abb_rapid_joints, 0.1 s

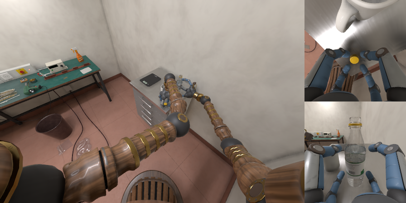R joints 46 39 -59 63 122 -40 43, 935 -235 91, 72 69 -6, 46 -54 -71, 116, tips 0 -68 179, 68 0 179, 0 68 179, -68 0 179. L joints -58 71 86 63 -71 -85 140, 757 -99 23, 0 0 -100, 83 -56 0, 51, tips 0 35 178, 35 0 179, 0 -35 179, -35 0 179. Torso joints 376. Camera 117 0 768, 66 3 -75, 5 -100 0
T_ROB_R: MoveAbsJ [45.6,39.5,-58.6,62.7,122.0,-39.7,43.4], vmax, fine, tool0;
T_ROB_R: g_MoveTo 116.1;
T_ROB_R: Set_thumb [0.0,-68.0,178.9];
T_ROB_R: Set_index [68.1,-0.4,179.1];
T_ROB_R: Set_middle [-0.2,67.7,179.0];
T_ROB_R: Set_ring [-68.0,0.1,179.1];
T_ROB_L: MoveAbsJ [-57.8,70.9,86.1,63.0,-71.1,-84.7,140.3], vmax, fine, tool0;
T_ROB_L: g_MoveTo 50.7;
T_ROB_L: Set_thumb [0.0,35.1,178.3];
T_ROB_L: Set_index [35.1,-0.2,178.6];
T_ROB_L: Set_middle [0.1,-35.1,178.7];
T_ROB_L: Set_ring [-34.8,0.3,178.7];
Set_torso [376.3];

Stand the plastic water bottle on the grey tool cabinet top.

T_ROB_R: MoveAbsJ [49.3,38.8,-60.4,66.3,119.8,-40.1,46.0], vmax, fine, tool0;
T_ROB_R: g_MoveTo 116.0;
T_ROB_R: Set_thumb [0.0,-68.5,179.0];
T_ROB_R: Set_index [67.9,-0.3,179.2];
T_ROB_R: Set_middle [-0.2,67.6,179.0];
T_ROB_R: Set_ring [-68.0,0.0,179.3];
T_ROB_L: MoveAbsJ [-60.2,71.4,85.0,68.3,-70.0,-86.1,137.9], vmax, fine, tool0;
T_ROB_L: g_MoveTo 51.3;
T_ROB_L: Set_thumb [0.0,35.8,178.4];
T_ROB_L: Set_index [35.5,-0.2,178.6];
T_ROB_L: Set_middle [-0.1,-35.3,178.7];
T_ROB_L: Set_ring [-35.4,0.3,178.6];
